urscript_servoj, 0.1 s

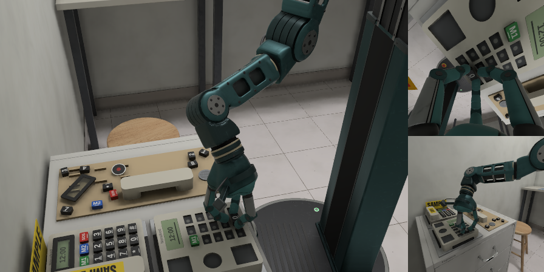R joints -42 17 65 41 -83 87, 325 315 56, -1 0 -100, 63 -78 -1, 19, tips 0 -22 153, 11 6 149, -17 10 153. Torso joints 756. Base. Camera 411 914 696, -4 -81 -58, -100 5 0
servoj([-0.7272, 0.3036, 1.1347, 0.7110, -1.4453, 1.5201])
rq_move(221)
set_thumb([0.000, -0.022, 0.153])
set_index([0.011, 0.006, 0.149])
set_middle([-0.017, 0.010, 0.153])
set_torso([0.756])
set_base([0.000, 0.000, 0.0000])

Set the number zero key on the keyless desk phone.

servoj([-0.7282, 0.3030, 1.1332, 0.7112, -1.4419, 1.5190])
rq_move(225)
set_thumb([0.000, -0.021, 0.152])
set_index([0.011, 0.007, 0.150])
set_middle([-0.017, 0.010, 0.152])
set_base([0.000, 0.000, 0.0001])
